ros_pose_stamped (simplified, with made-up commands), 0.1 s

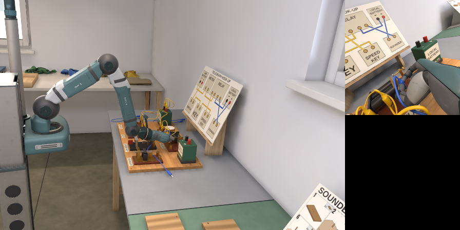R 681 -22 74, 75 52 -40, 55 -83 -5, 0, tips 18 35 106, 18 56 109, 7 45 63. Base. Camera 38 -1443 755, 39 86 -33, 92 -39 7
pose: {position: {x: 0.6808, y: -0.0223, z: 0.0740}, orientation: {x: -0.806, y: -0.227, z: -0.517, w: 0.176}}
gripper: {position: 0.0005}
thumb: {thumb_x: 0.0175, thumb_y: 0.0350, thumb_z: 0.1059}
index: {index_x: 0.0184, index_y: 0.0562, index_z: 0.1092}
middle: {middle_x: 0.0065, middle_y: 0.0447, middle_z: 0.0628}
base: {forward: 0.0000, left: 0.0000, turn_left: 0.000}

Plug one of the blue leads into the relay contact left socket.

pose: {position: {x: 0.6808, y: -0.0220, z: 0.0717}, orientation: {x: -0.808, y: -0.226, z: -0.516, w: 0.175}}
gripper: {position: 0.0000}
thumb: {thumb_x: 0.0195, thumb_y: 0.0518, thumb_z: 0.0968}
index: {index_x: 0.0225, index_y: 0.0383, index_z: 0.0970}
middle: {middle_x: 0.0066, middle_y: 0.0447, middle_z: 0.0627}
base: {forward: 0.0001, left: 0.0000, turn_left: 0.001}
